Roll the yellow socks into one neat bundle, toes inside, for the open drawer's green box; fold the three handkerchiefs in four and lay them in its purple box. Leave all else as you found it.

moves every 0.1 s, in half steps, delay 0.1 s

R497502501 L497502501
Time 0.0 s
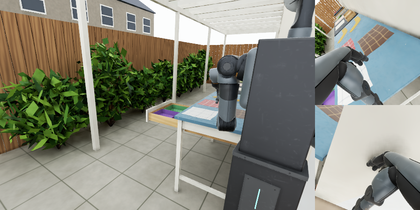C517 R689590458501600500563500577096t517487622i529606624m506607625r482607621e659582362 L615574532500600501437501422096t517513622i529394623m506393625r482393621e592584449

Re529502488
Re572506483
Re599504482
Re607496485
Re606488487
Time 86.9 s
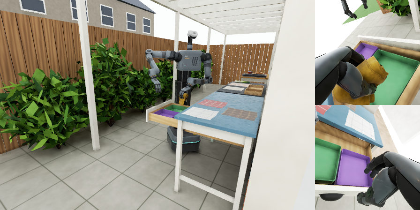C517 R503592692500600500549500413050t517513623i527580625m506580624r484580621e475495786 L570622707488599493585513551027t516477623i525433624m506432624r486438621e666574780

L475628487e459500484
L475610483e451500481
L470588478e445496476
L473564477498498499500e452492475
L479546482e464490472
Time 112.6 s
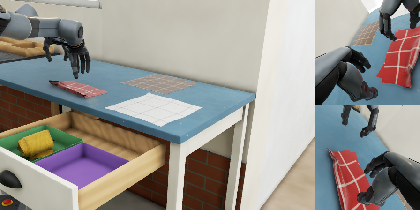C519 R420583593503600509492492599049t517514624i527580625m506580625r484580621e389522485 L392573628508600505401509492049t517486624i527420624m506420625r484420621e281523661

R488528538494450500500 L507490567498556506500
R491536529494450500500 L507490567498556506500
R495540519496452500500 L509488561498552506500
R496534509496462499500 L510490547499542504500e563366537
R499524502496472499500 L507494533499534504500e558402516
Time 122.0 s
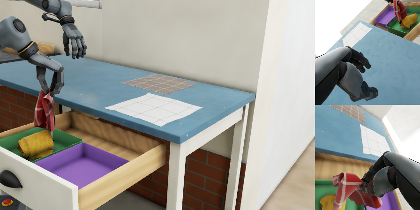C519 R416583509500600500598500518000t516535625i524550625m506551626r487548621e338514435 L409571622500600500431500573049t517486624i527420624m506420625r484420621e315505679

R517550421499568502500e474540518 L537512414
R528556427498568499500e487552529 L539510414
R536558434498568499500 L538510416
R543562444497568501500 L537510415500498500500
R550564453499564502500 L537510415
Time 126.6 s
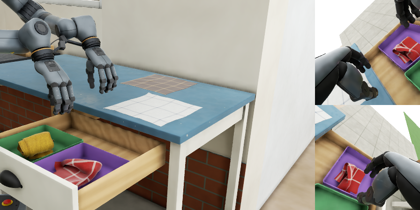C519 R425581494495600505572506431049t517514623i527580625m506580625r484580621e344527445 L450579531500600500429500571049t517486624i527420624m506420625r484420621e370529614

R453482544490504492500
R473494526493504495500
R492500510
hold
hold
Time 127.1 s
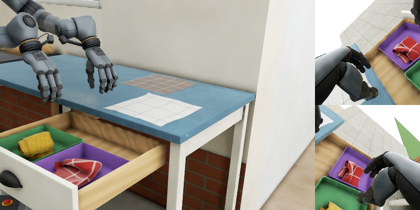C519 R419579499500600500571500429049t517514623i527580625m506580625r484580621e343530447 L450579531500600500429500571049t517486624i527420624m506420625r484420621e370529614

hold
hold
B503500500
B512500503
B524500507
B537500512
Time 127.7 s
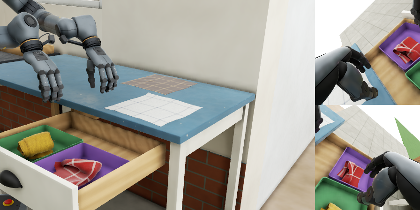C519 R421578500501600500571500430049t517514623i527580625m506580625r484580621e349530448 L453578532501600500429501570049t517486624i527420624m506420625r484420621e375529615

B547501516
B555501519
B560501519
B563501518
L500502500 B562501518
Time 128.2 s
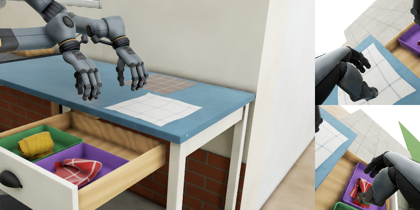C519 R453579513500600500575500434049t517514623i527580625m506580625r484580621e386530456 L483579547500600500425500566049t517486624i527420624m506420625r484420621e400529624

B559501517
B553501516
B545501514
B534501510
B522500505
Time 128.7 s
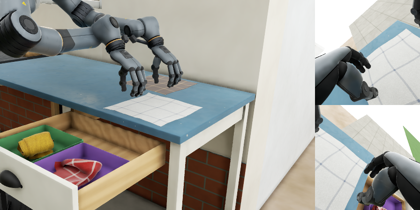C519 R487579528500600500580500439049t517514623i527580625m506580625r484580621e418530466 L514579564500600500420500561049t517486624i527420624m506420625r484420621e423529634

B509500501
hold
hold
hold
hold
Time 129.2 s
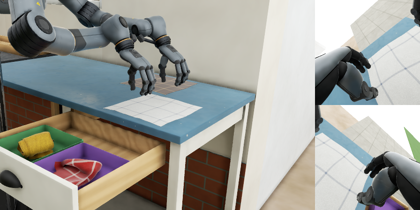C519 R487578528500600500580500440049t517514623i527580625m506580625r484580621e420530466 L514578564500600500420500561049t517486624i527420624m506420625r484420621e425529635

hold
hold
hold
R479502481501480498500t500503500i500498500m500498500r500498500
R460506459501462498500t500508500i499492500m500492500r501492500
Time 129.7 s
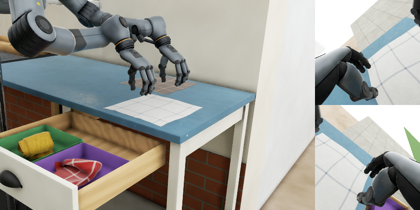C519 R487579527500600500583499444049t517514623i527579625m506580625r484580621e419527463 L515579565500600500420500560049t517486624i527420624m506420625r484420621e425529635

R441508441501456498500t500512500i499488500m500488500r501488500
R430506430501454496500t500511500i499487500m500488500r501488500e433360417
R426506429501456496500t500510500i499494500m500490500r501490500e447338432
R431508435501458496500t500502500i499494500m500495500r500495500e469334458
R443510448501464498500t500502500m500496500r500497500e500354483 Le502500501
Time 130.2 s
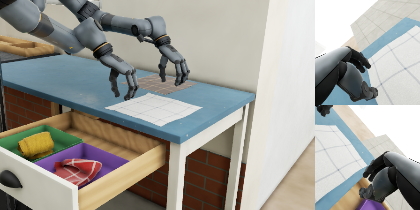C519 R469580509504600501599496483021t517528624i525566625m506565625r486565621e404490444 L515579564500600500420500561049t517486624i527420624m506420625r484420621e425529635

R452512458500472500500t500503500e517384500
R459514461500476500500t500503499i500497499m500498499r500499500
R462516466502478501500t500501500i500500499m500499500e496444505
R467516475502482501500t500501500m500501500e444498496
R476514480500486500500i500501500m500501500e395536490
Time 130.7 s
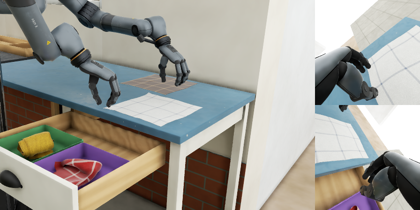C519 R459583500503600502600496507016t517530623i525563624m506562625r486563621e402472444 L515579565500600500420500560049t517486624i527420624m506420625r484420621e425529635

R480512480497490501500e356568501
R481510482500490500500e327588526
R482508487501490498500e338588549
R483510487501488498500e363582567
R484510485500488500500e393570573
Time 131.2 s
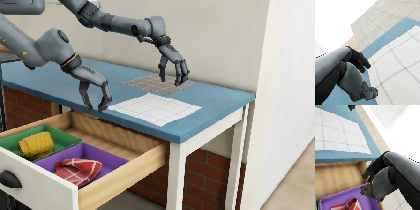C519 R454585494503600503598496517016t517531623i525563624m506563624r486563621e361493452 L515579565500600500420500560049t517486624i527420624m506420625r484420621e425529635

R483510487499488497500e415556572
R479516483498486499500e428552575
R474520477500482500500e438548577
R471522476501478498500e455536568
R469522475501478498500e470522551
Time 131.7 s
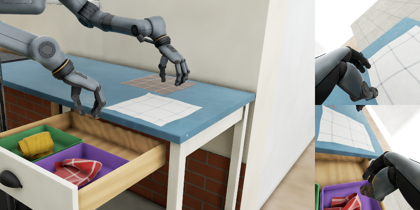C519 R448589489504600503595495531016t517531623i525563624m506563624r486563621e343506471 L515579565500600500420500560049t517486624i527420624m506420625r484420621e425529635

R466526472498476499500e483514532
R453542461498466499500e494504510
R444558451501458498500e506498490
R446570450501454498500e518516487
R454578457501452496500e531532486
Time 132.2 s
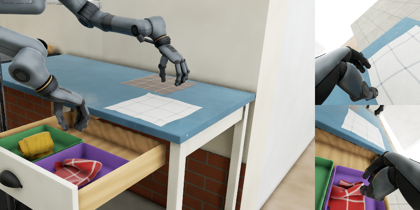C519 R435602477504600504580494560016t517531623i525563624m506563624r486563621e342509474 L515579565500600500420500560049t517486624i527420624m506420625r484420621e425529635

R471588476501452496500
R488594491501458498500
R501586503500474500500
R505570508
R506552513
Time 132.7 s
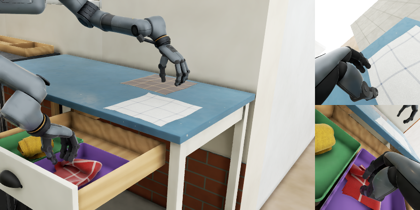C519 R432624475505600507559491581016t517531623i525563624m506563624r486563621e355522471 L515579564500600500420500560049t517486624i527420624m506420625r484420621e425529635

R508538514
R508528512
R507520509
R505510504
hold
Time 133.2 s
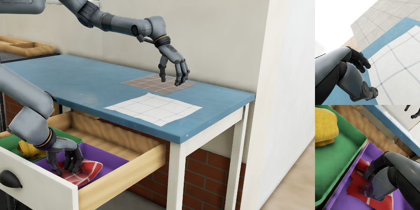C519 R434631477504600507559492580016t517531623i525563624m506563624r486563621e358527473 L515579565500600500420500560049t517486624i527420624m506420625r484420621e425529635

hold
hold
R500504500
R500506500t500497500i500503500m500503500r500503500
R501506503
R502504505t500495500i500503500r500503500
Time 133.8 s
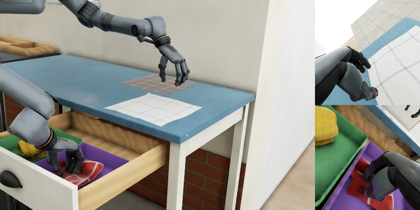C519 R434631477504600507559492580017t517530623i525564624m506564624r486565621e358527473 L515579565500600500420500560049t517486624i527420624m506420625r484420621e425529635

R502504505t500493500i500504500m500503500r500503500
R502504505t500493500m500503500r500503500
R504504506t500491501i500505501m500505501r500505500
R504504506t500492501i500503500m500504500
R502504505t500490501i500505500m500505500r500505500
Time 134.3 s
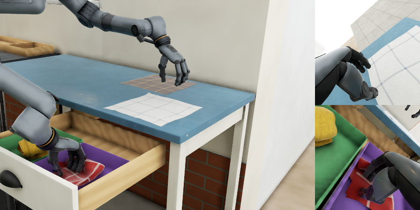C519 R435631479504600507559492580032t517522623i526570625m506570625r485571621e358527473 L515579565500600500420500560049t517486624i527420624m506420625r484420621e425529635

R502506505i500502500m500503500r500502500
R503506503t500489500i501506500m500505500r500505500
R503506503t500492500i500503500m500503500r500503500
R503506503t500489500i501506500m500506500r499506500
R503506503t500493500i500503500m500503500r500503500
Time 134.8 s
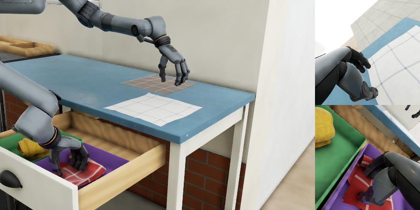C519 R436631480504600507559492580045t517514623i526576625m506576624r485576621e359527473 L515579565500600500420500560049t517486624i527420624m506420625r484420621e425529635

R502506505t500489499i501506500m500506500r499506500
R502506505t500493499i500503500m500503500r500503500
R503506503t500490499i501506500m500506500r499507500
R503504503m500505500
R504504506t500491500i501508500m500508500r499506500
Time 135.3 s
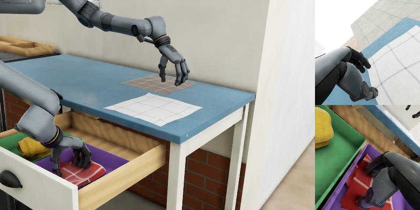C519 R437631481504600506559492580062t517504623i527582625m506583624r484584621e359527473 L515579565500600500420500560049t517486624i527420624m506420625r484420621e425529635

R504506506i501508500m500507500
R504504506t500492500i501511500m500510500r500505500
R502504505i500505500m500507500r500505500
R502506505t500493500i500504500r499506500
R504504506t501494500i500503500m500503500r499506500
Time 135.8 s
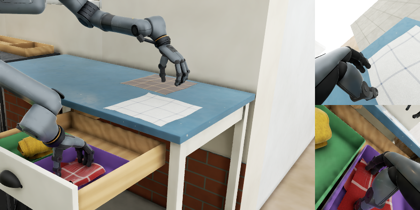C519 R438631483504600506559492580081t517496623i528593625m506594624r483591621e359528473 L515579565500600500420500560049t517486624i527420624m506420625r484420621e425529635

R504504506t501494499i500504500m500503500r500505500
R503502503t501502500i500497500m500497500r500497500
R502492501t500511501i499490500m500491500r501490500
R502476501t500515501i499489500m500488500r501489500
R502452501t500514500i499490500m500490500r501490500
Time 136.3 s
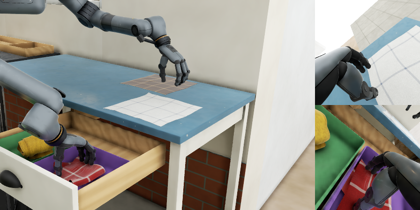C519 R439629484504600507559492580074t517498624i527589625m506589625r484589621e358527473 L515579565500600500420500560049t517486624i527420624m506420625r484420621e425529635

R502434501500504500500t500511500i500496500m500495500r500495500
R507428505499522502500t500501500m500499500r500495500
R514428508499544504500t500508500i500494500m500496500r501493500
R520428510499554504500t500503500i500498500m500499500r500499500
R524430511499554504500t500507500i500497500m500498500r500502500
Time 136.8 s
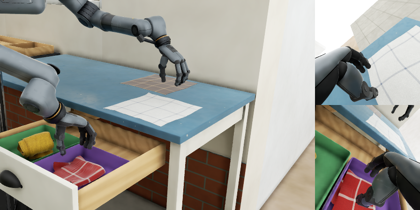C519 R441610485504600505575494565052t517511624i527580625m506581625r485578621e347518476 L515579564500600500420500560049t517486624i527420624m506420625r484420621e425529635

R527430513499554504500t500499500i500502500m500501500e457518584
R529430513499556504500t500499500e466532600
R527432513497556503500e478528590
R525434512496554505500e491522574
R522444509498554506500e500522562
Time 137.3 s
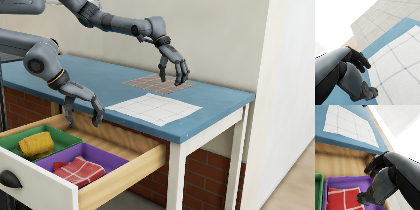C519 R449589489501600501599498514052t517513624i527581625m506581625r484581621e339524498 L515579565500600500420500560049t517486624i527420624m506420625r484420621e425529635

R518456505499550504500e505522553
R510476502499532502500e505514532
R504494501e503504510
hold
hold
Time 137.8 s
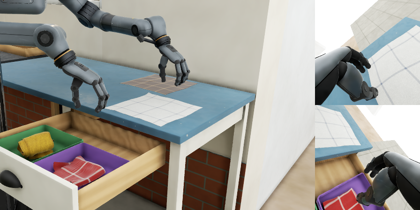C519 R451582490500600501599500489052t517513624i527581625m506581625r484581621e339527505 L515579565500600500420500560049t517486624i527420624m506420625r484420621e425529635

hold
hold
R519504518500508500500t500505500i500495500m500495500r500495500e511514498 L503508499t500495500i500505500m500505500r500505500
R537504538500518500500e527530495 L505516498
R556504556500520500500t500505500i500495500m500495500r500495500e544544487 L507524498t500498500i500500501m500501500
